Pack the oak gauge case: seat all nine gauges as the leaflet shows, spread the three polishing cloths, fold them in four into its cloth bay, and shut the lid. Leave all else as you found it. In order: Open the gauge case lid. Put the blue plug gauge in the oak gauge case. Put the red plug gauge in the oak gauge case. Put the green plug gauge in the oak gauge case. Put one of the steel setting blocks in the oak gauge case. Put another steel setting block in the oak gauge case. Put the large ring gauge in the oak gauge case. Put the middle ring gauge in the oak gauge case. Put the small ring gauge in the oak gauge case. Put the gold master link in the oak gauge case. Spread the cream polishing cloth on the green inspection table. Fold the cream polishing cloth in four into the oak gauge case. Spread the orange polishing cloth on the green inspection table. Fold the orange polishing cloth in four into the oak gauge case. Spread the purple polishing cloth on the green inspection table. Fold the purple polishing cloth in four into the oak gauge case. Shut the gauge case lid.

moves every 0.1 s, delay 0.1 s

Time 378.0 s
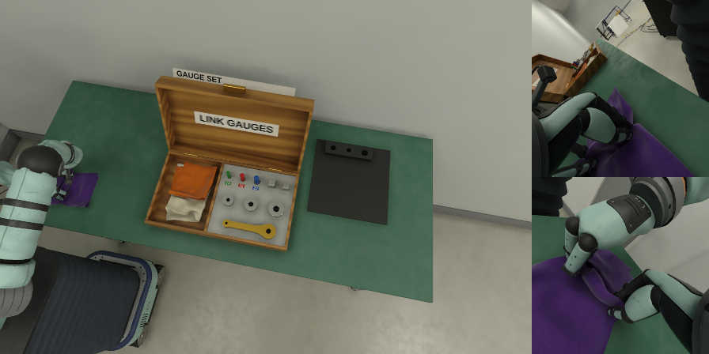C569 R312772355500600500400500509000t513529605i520541605m503542605e362670321 L309772333500600500400500509000t512471605i518459605m504458606e238674346

R500479499i496485493m502492496 L500480499500501500500
R501473500 L500474499
R501470500500501501500 L500470500500501500500
R502469502 L501469503500501500500
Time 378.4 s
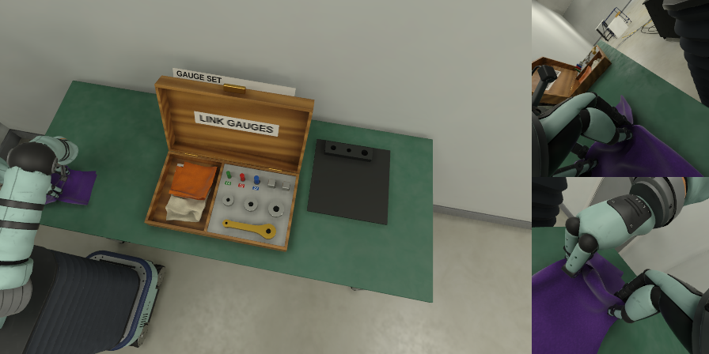C569 R312764355500600500400500510000t513530605i519542606m505542605e362663319 L309764333500600500401500510000t512471605i518459605m504458606e238665344

R504469505500501500500 L503470505500502500500
R507470508500502500500 L506471507
R509471509500502500500e503486494 L507472510500502501500
R509472510500502500500e508490494 L507472511500502501500
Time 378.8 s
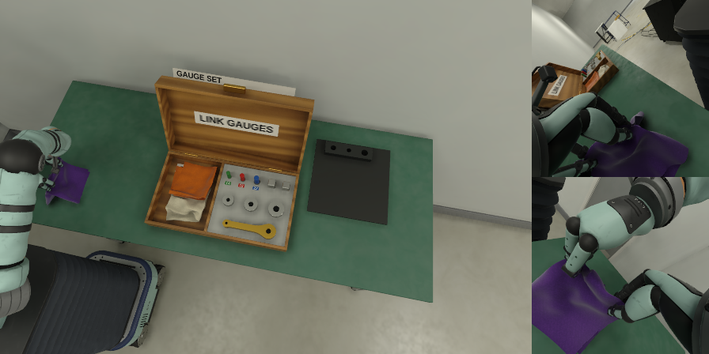C569 R314751358500600500401500512000t513530605i519542605m505542605e363653316 L311751336500600500401500512000t512471605i518459605m504458606e242650339

R509472511500502500500e510492494 L508472511500502500500
R509472511500502500500e510493494 L508473511500502500500
R509471511500503500500e510494494 L507473511500502500500
R509472511e511497495 L507472511500502500500
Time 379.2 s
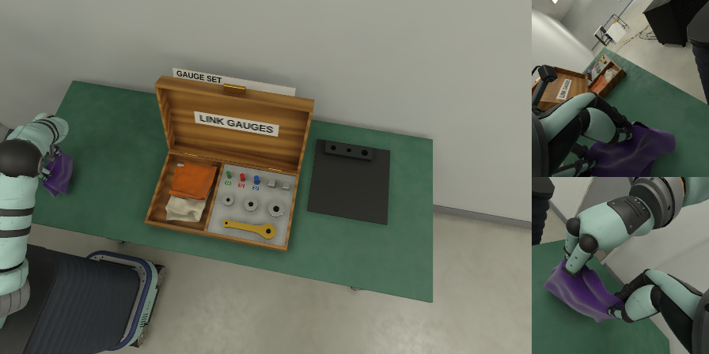C569 R318739363500600500401500515000t513530605i519542605m505542605e367648312 L314739341500600500401500516000t512471605i518459605m504458606e249638331

R508473510500502499500e507496496 L507473511500503500500
R507477508500502500500e505497497 L506477509
R505483506e505500498 L504483506500501500500
R503489504500501500500e502501500 L502489503
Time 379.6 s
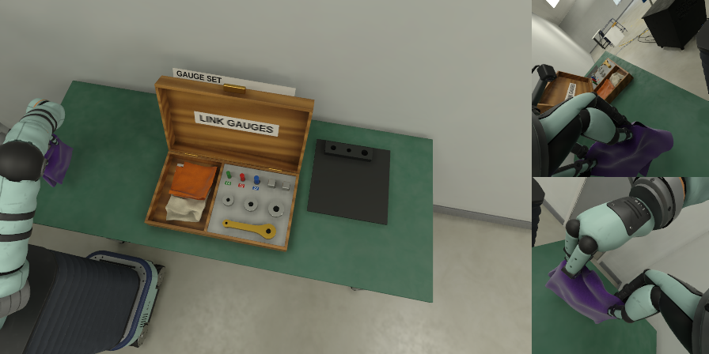C569 R321728367500600500402500519000t513530605i519542605m505542605e371645310 L317728346500600500402500519000t512471605i518459605m504458606e253632324

R501493502e500501501 L501493501e498501501
hold
L499498500
hold
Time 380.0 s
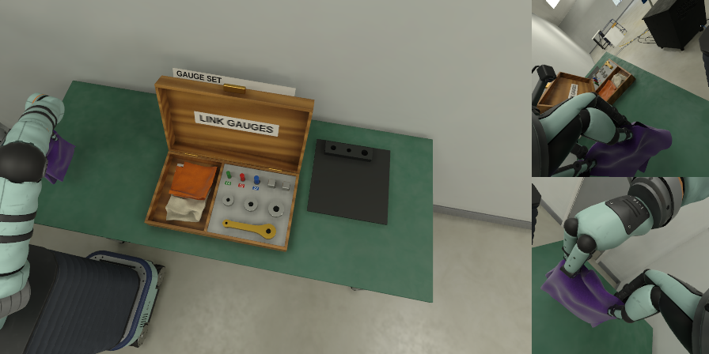C569 R322725369500600500402500520000t513530605i519542605m505542605e372645309 L318725347500600500402500519000t512471605i518459605m504458606e253631324

hold
hold
hold
hold
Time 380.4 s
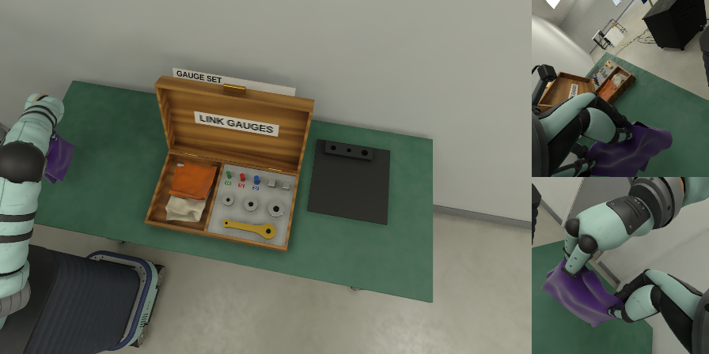C569 R322725369500600500402500520000t513530605i519542605m505542605e372645309 L318725347500600500402500519000t512471605i518459605m504458606e253631324

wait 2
B500497500
B500489500
B501480500
B501472500
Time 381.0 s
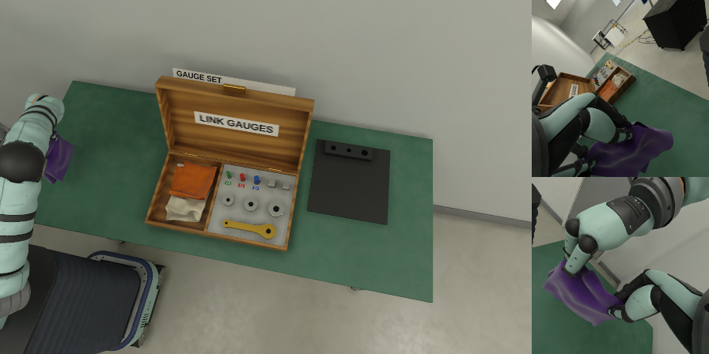C569 R323725369500600500402500520000t513530605i519542605m505542605e374645309 L319725347501600500402501519000t512471605i518459605m504458606e255631323

B501464500
L504499498 B501456501
B501450501
B501444500
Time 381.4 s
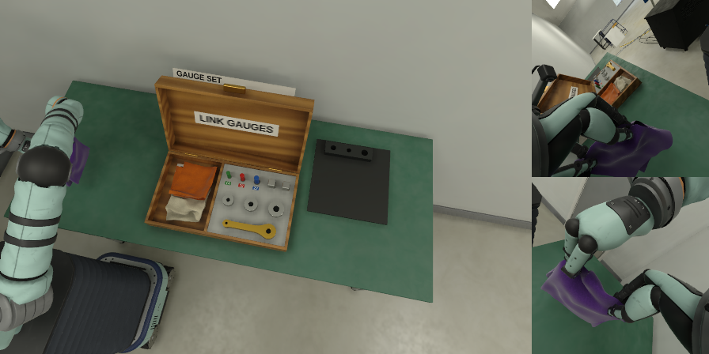C569 R339725366500600500402500520000t513530605i519542605m505542605e389645306 L335725344500600500402500519000t512471605i518459605m504458606e270631321

B502439500
B502436500
B502433500
B502431501
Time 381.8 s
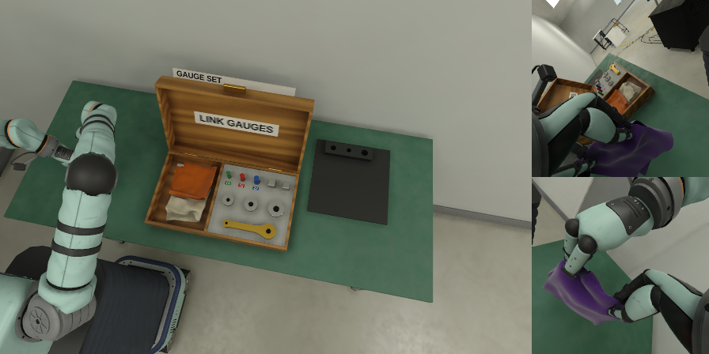C569 R365725362500600500402500519000t513530605i519542605m505542605e415645302 L361725340500600500402500519000t512471605i518459605m504458606e296631316

B502431501
B502433500
B501435500
B501438500
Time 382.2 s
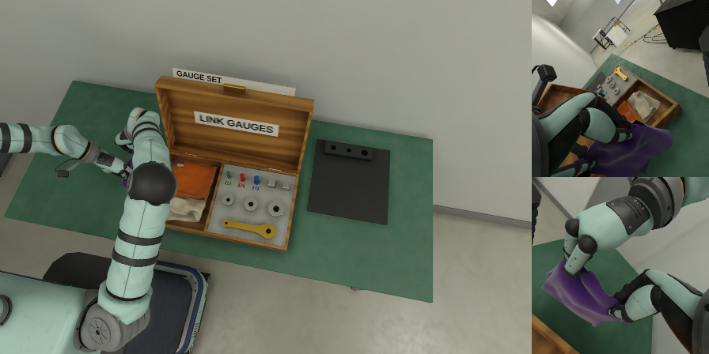C569 R395725357500600500402500519000t513530605i519542605m505542605e444645297 L391725335500600500402500519000t512471605i518459605m504458606e325631311

B502442500
B502448501
B501455501
B501462500
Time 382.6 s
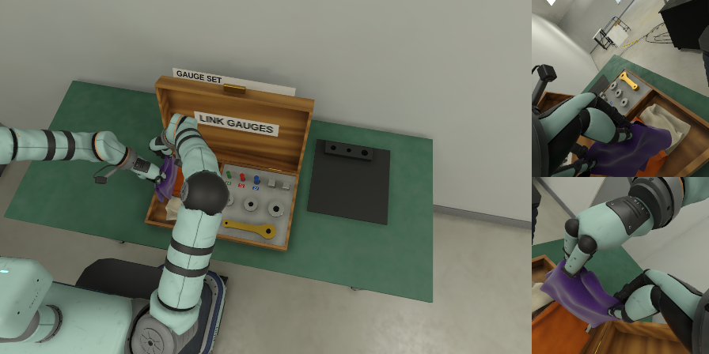C569 R421725352499600500402499519000t513530605i519542605m505542605e470645293 L417725330500600500402500519000t512471605i518459605m504458606e351631307

B501469500
B500478500
B500487500
hold
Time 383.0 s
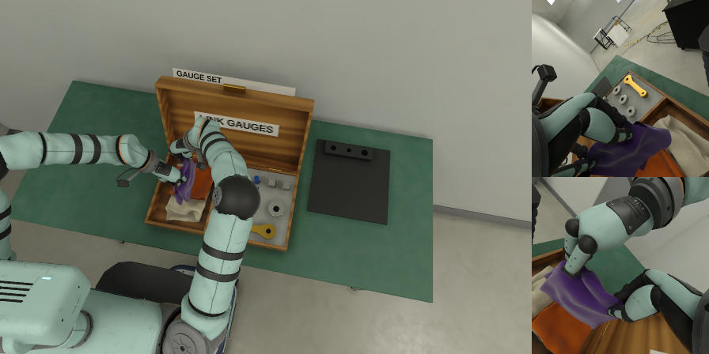C569 R435725350499600500402499519000t513530605i519542605m505542605e483645291 L430725328500600500402500519000t512471605i518459605m504458606e364631304

hold
hold
hold
hold
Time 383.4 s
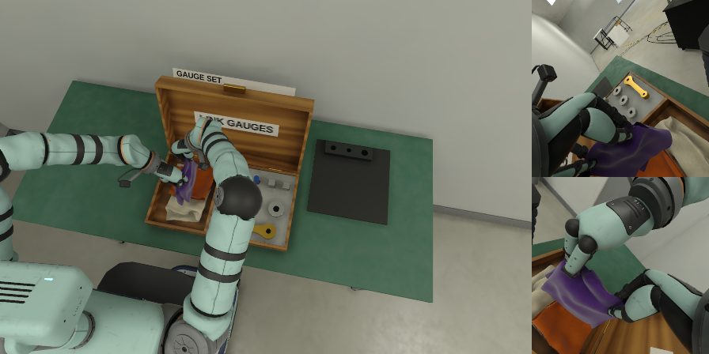C569 R435725350500600500402500519000t513530605i519542605m505542605e485645290 L430725328500600500402500519000t512471605i518459605m504458606e366631304

hold
hold
hold
hold
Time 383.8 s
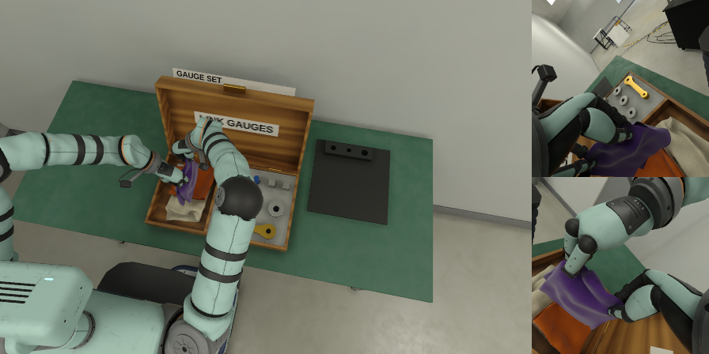C569 R435725350500600500402500519000t513530605i519542605m505542605e485645290 L431725328500600500402500519000t512471605i518459605m504458606e366631304

hold
hold
R502500498 L502500498
R505502498 L505503498
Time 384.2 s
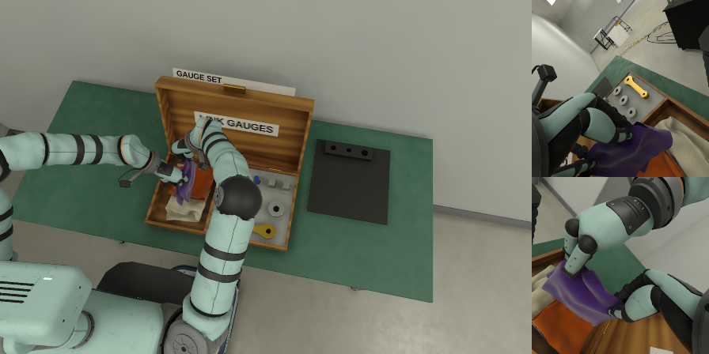C569 R435725350500600500402500519000t513530605i519542605m505542605e485645290 L431725328500600500402500519000t512471605i518459605m504458606e366631304

R508505498 L508505498
R510507498 L510507498
R513508497 L512509497
R515510497 L515510497500501500500
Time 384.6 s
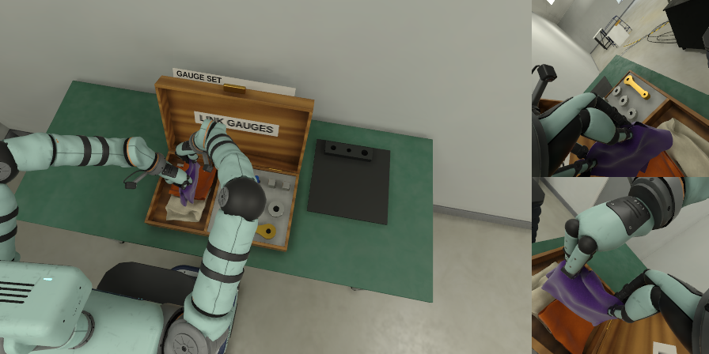C569 R438728349500600500402500519000t513530605i519542605m505542605e487646290 L434728328500600500402500519000t512471605i518459605m504458606e369633305

R516511497 L516511497
R516512497500501500500e515513500 L515511497
R514513497e514515501 L513513497
R510514497 L510514497
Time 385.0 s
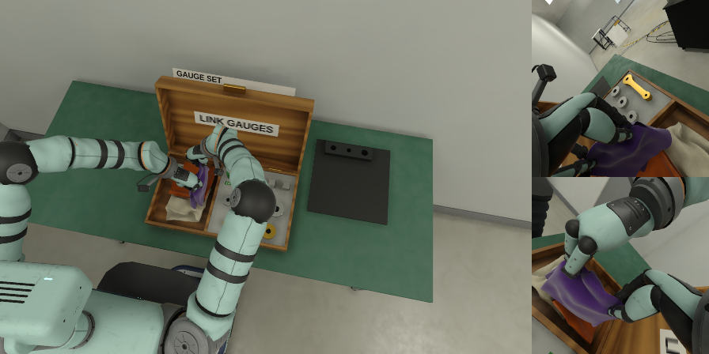C569 R445733348500600500402500520000t513530605i519542605m505542605e493650290 L441733327499600499402500520000t512471605i518459605m504458606e375638307

R504515498 L504515498
R497513500 L497514500
R489510501 L488510501
R483506502 L482506502501500500500
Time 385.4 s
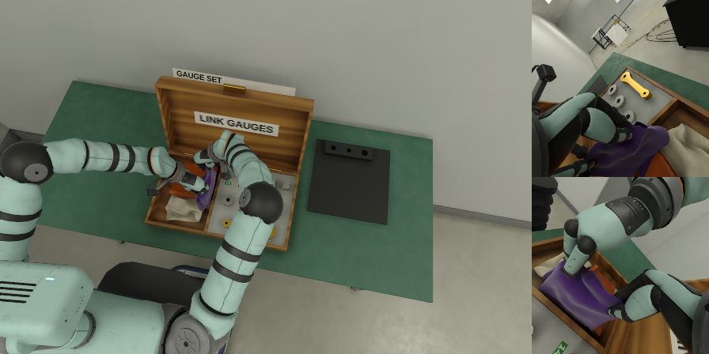C569 R448740348499600500402499520000t513530605i519542605m505542605e495655291 L444740327500600499402500520000t512471605i518459605m504458606e377644309

R480505503 L479505503
R480506503 L480506503
R481508502 L482509502
R482510502 L483511502
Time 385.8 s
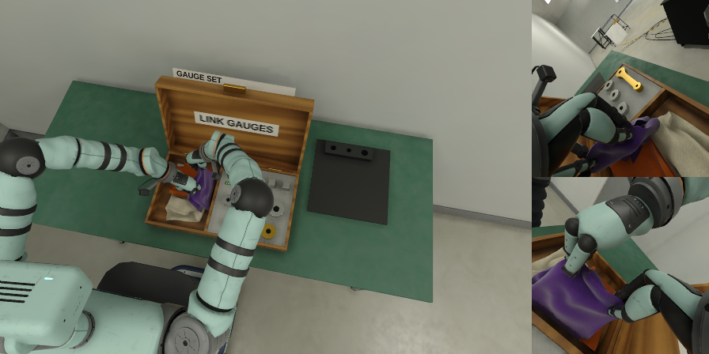C569 R440744350500600500402500520000t513530605i519542605m505542605e490657294 L436743328500600500402500520000t512471605i518459605m504458606e371645313

R483511502 L483511503
R484511502 L483511503
R484512502 L483512502
R484512502 L484512502
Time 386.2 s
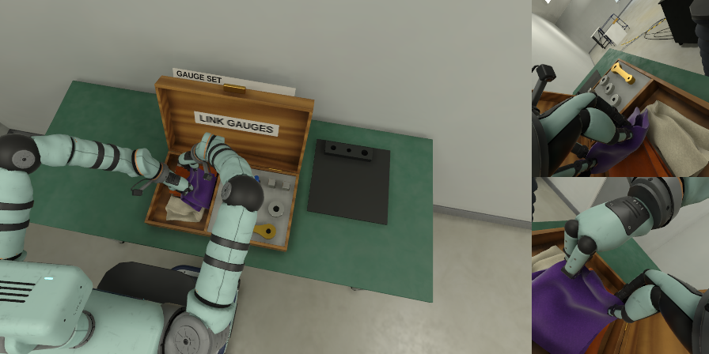C569 R433749351500600499402500520000t513530605i519542605m505542605e485662298 L429749330500600500402500520000t512471605i518459605m504458606e365649317

R485512502 L485513502
R486513501 L486514501
R486514501 L486514502
R486514502 L487513502
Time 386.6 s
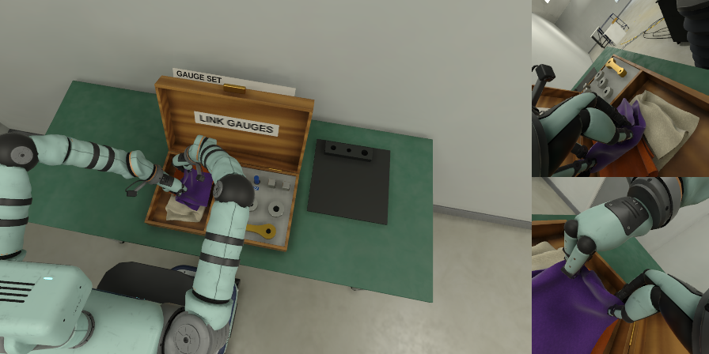C569 R426755353500600500402500520000t513530605i519542605m505542605e480667301 L422755331500600500402500520000t512471605i518459605m504458606e359654320

R489511501 L489511501
R493508500 L492508500
R496505499 L496505499
R498502499 L498502499
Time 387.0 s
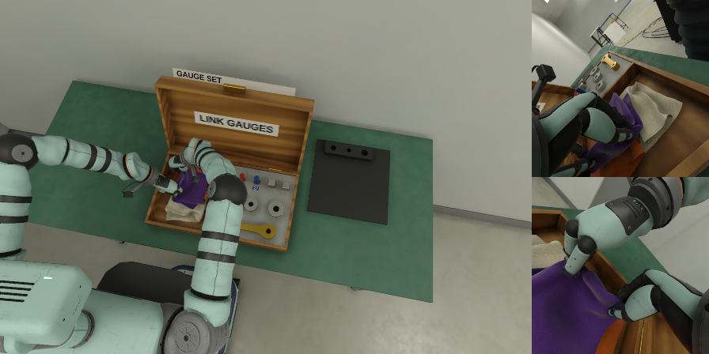C569 R421761354500600500402500520000t513530605i519542605m505542605e475673302 L417761332500600500402500520000t512471605i518459605m504458606e355658322

hold
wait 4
R500498498
hold
hold
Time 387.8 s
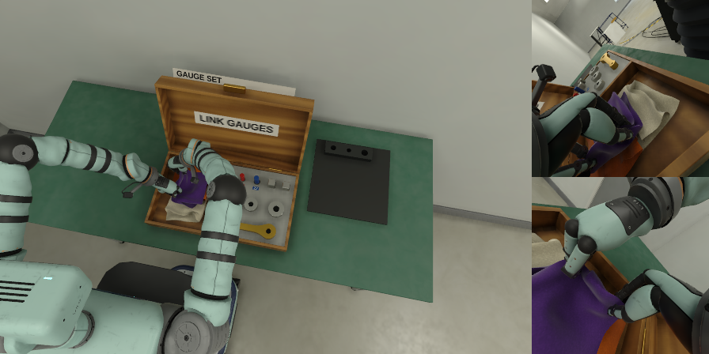C569 R421762354500600500402500520000t513530605i519542605m505542605e475673303 L416762332500600500402500520000t512471605i518459605m504458606e355659322

hold
Rt502518493i498490496m499496497 L499498499t502481493i498510496m500504497
R498499499t500504497i499507500m498506499 L498498500t501496497i500496499m500493499
R496499499t500493499i500514500m499515500 L496499500t501507499i500485501m500485500
R495498500t500490500i499517501m499514500 L495498500t501510499i501487499m500486500
R495497500t500489501i499513499m499512500 L495497500t500511500i501485499m500489500
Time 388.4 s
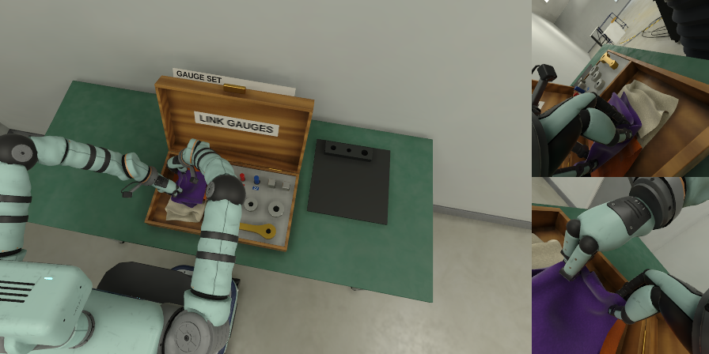C569 R420762354500600500402500520004t513531604i518546606m504548605e474674303 L416762332500600500402499520004t512470604i517455605m503452605e354659322

R495496500t500494500i499505499m499505500 L494497499t500505500i500493499m500496500
R494496500t500498500m500501500 L494497499i500497500
R494495500 L494496500i500500501
R494494500 L494494500
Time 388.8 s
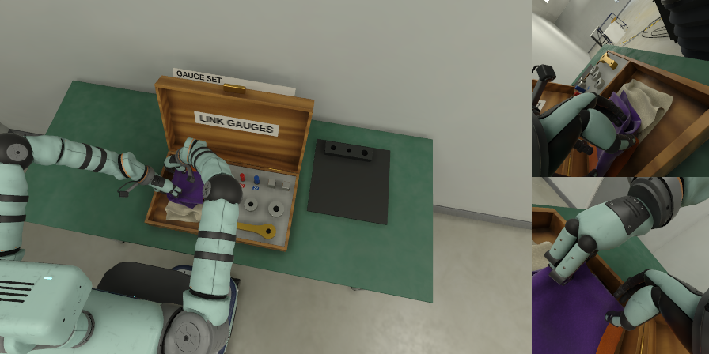C569 R418761354500600500402500520025t513521604i518558605m503558605e472673303 L413761333500600500402500520025t513479604i518441605m503442605e352658322

R495492500 L495492500
R496490499 L496490500
R497488499 L497488500
R498486499 L498486499
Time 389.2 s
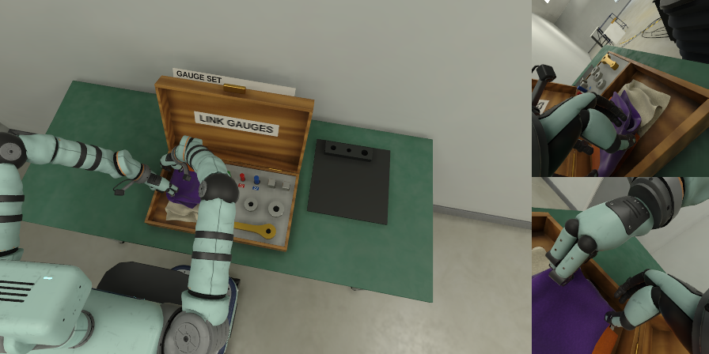C569 R415758355500600500402500520025t513520604i518558605m504558605e471672303 L411758333500600500402500520025t513479604i518442605m503442605e350655321

R499484499 L499484499
R500485498 L499485499
R501490499 L500491499
hold
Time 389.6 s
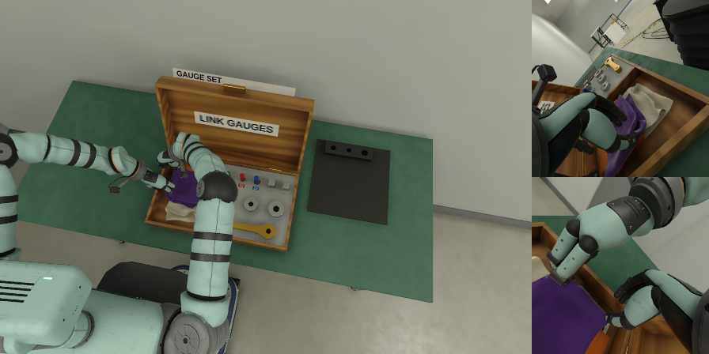C569 R415752355500600500402500520025t513520604i518558605m504558605e470667302 L410752333500600500402500520025t513479604i518442605m503442605e350650319

R500498499 L501498499
hold
hold
hold
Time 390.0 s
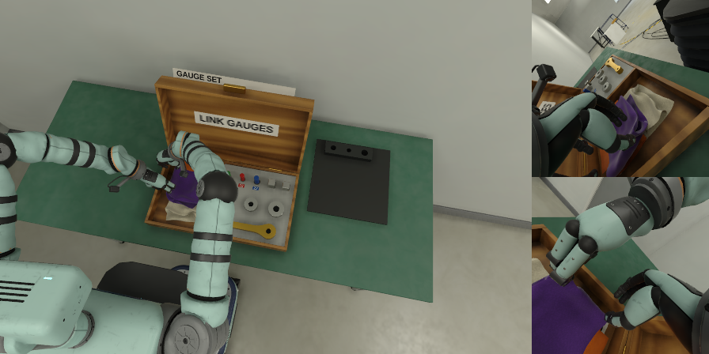C569 R415752355500600500402500520025t513520604i518558605m504558605e471667302 L410752333500600500402500520025t513479604i518442605m503442605e350649319

hold
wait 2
B500503500
B501514500
B501528500
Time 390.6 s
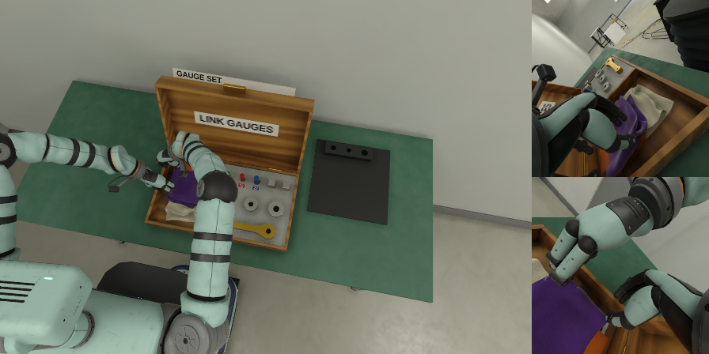C569 R414752355499600500402499520025t513520604i518558605m504558605e470667302 L410752334499600500402499520025t513479604i518442605m503442605e350649319

L494499500 B501541501
B502550501
B503556501
B503558501
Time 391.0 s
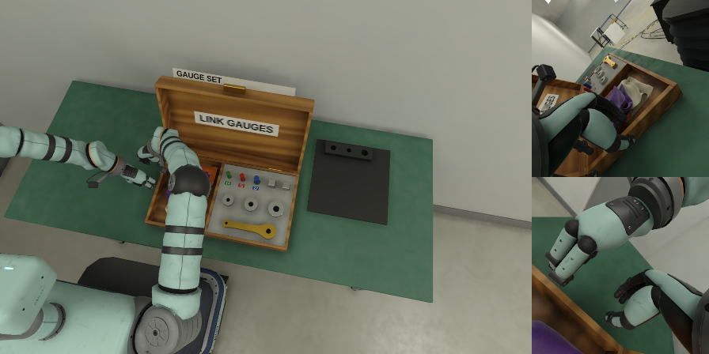C569 R394752359500600500402500520025t513520604i518558605m504558605e453667306 L390752338500600500402500519025t513479604i518442605m503442605e333650323

B502555501
B502548501
R504498497 B501537501
B501523501
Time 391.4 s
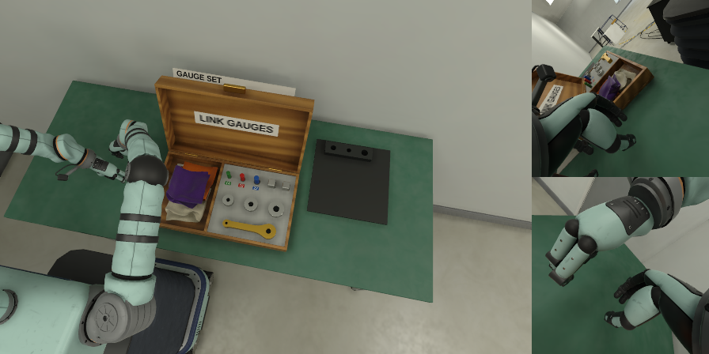C569 R371752365500600500402500519025t513520604i518558605m504558605e431667312 L367752344500600500402500519025t513479604i518442605m503442605e310649328

hold
hold
hold
hold
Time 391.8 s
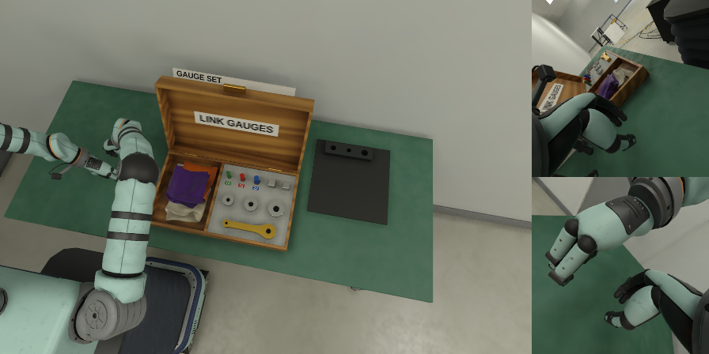C569 R369752366499600500402499519025t513520604i518558605m504558605e425667313 L365752344499600500402499519025t513479604i518442605m503442605e305649329

hold
hold
hold
hold
